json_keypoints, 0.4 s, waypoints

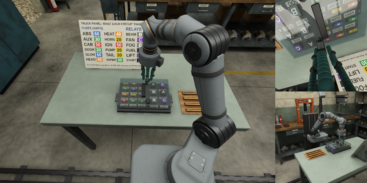R 512 131 87, 0 0 -100, -41 91 0, 36. Base. Head 2 54. Camera 13 171 647, 59 2 -81, 3 -100 0
{"arm": {"points": [511.7, 131.3, 207.2, 522.9, 105.6, 87.2, 500.2, 156.6, 87.2]}, "base": [0.0, 0.0, 0.000], "head": [0.030, 0.937]}

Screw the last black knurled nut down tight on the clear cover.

{"arm": {"points": [511.7, 130.5, 208.0, 523.6, 104.2, 88.1, 500.0, 156.2, 88.0]}, "base": [0.0, -0.1, 0.000], "head": [0.028, 0.936]}
